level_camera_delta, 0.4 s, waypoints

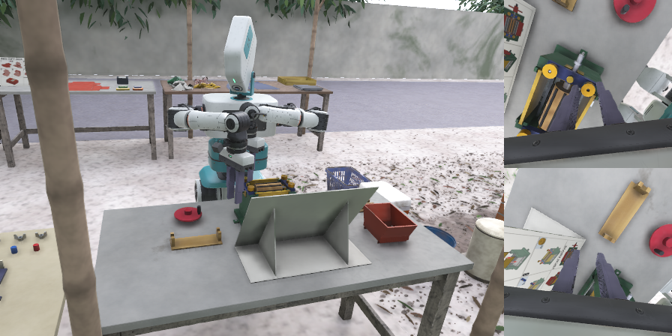R -29 551 1093, 0 100 0, -64 0 77, 32. L 6 568 1314, 0 100 0, -79 0 61, 32. Base. Camera 748, 2 37 93, 100 -5 0

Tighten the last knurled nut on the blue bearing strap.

R500500500500500500499 L501498500500400500500 B500500500
